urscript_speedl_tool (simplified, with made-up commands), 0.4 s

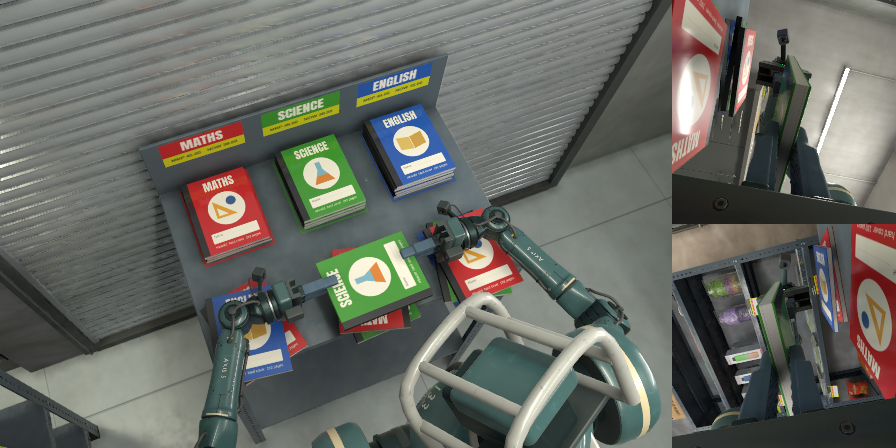R 172 1291 571, -93 0 -37, 0 100 0, 12. L 15 1292 507, 93 -1 38, -1 -100 0, 12. Base. Camera 2302, 2 90 45, 100 -2 0

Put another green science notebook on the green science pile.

right: speedl(in_tool([0.001, 0.001, -0.009, -0.01, 0.00, 0.00]), a=5)
right: rq_move(255)
left: speedl(in_tool([0.002, -0.004, -0.028, -0.01, 0.00, 0.00]), a=5)
left: rq_move(163)
set_base([0.000, 0.000, 0.000])
